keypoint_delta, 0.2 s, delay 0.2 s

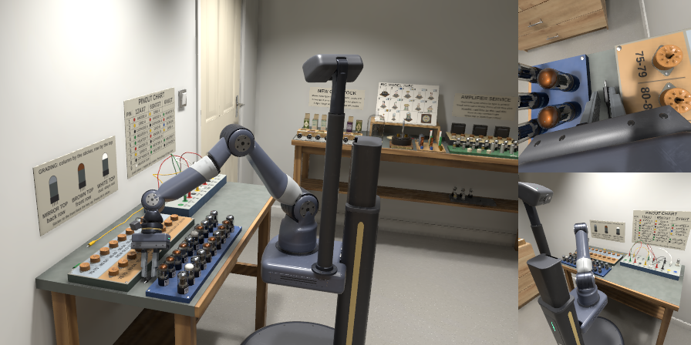R -313 744 1332, 2 85 -53, -99 9 9, 19. Base. Camera 767, 1 29 96, 100 -3 0

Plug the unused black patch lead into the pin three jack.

R503505500500501501500501501 B500500500
